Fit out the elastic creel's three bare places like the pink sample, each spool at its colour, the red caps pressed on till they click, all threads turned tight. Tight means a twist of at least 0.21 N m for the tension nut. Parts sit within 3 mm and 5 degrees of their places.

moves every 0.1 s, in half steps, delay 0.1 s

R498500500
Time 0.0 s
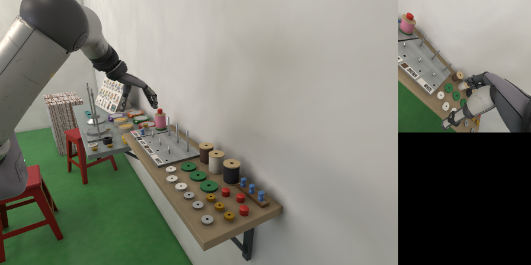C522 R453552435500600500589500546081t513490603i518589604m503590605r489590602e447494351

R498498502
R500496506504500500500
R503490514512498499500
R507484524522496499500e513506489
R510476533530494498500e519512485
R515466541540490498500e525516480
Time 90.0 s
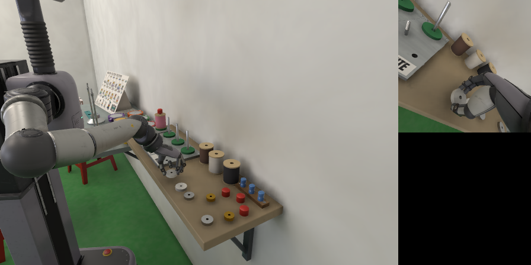C522 R478605425500600500597500525030t512517604i520558606m505560605r492534552e422550351

hold
Rr500500498
R497484510498496500500
R492460525500492500500t501512498r500501498e508494505
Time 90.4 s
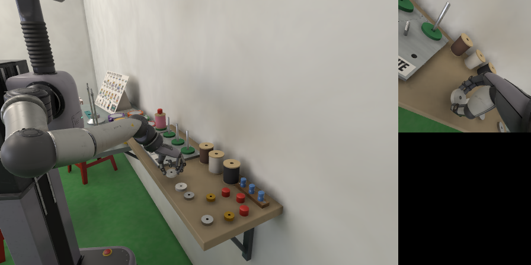C522 R478604425500600500597500526030t512516604i520558605m505559605r492534550e422550351

R484442559500482500500e529494520
R472444604500472500500
R461456641500460500500r500501498
R454470663500452500500
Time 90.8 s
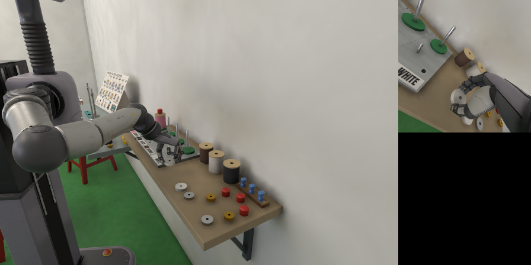C522 R474596438500600500592500538030t512516604i520558605m505559605r492535548e430548357

R451476671500448500500e597494604
R449480674500446500500e591500617
R449480674500448500500e584498629
R449482674500450500500t501513498m500494498r500501500e573500638
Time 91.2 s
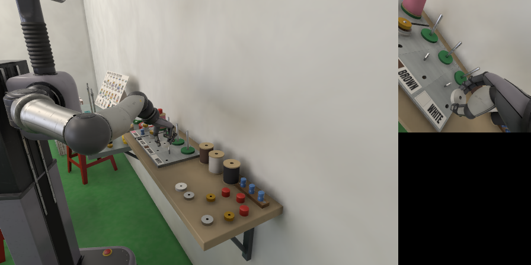C522 R466593465500600499577501563030t512516604i520558605m505559605r492535547e445548375

R454496657500458500500t501512498i500494499
R460518629502466500500t501514498
R471532588502478500500t501515497i499493499m499493498
R485532547t501517496i499492498m499492497
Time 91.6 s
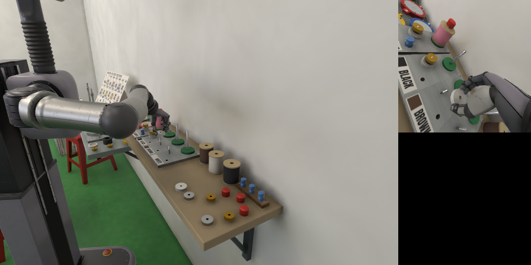C522 R459594488500600499563501578029t512516605i521558606m505559605r492536547e453549394

R493522518t501514497i499493498m500493497
R498514504t501512498i499494499m500494498
R498508502
Ri499495499
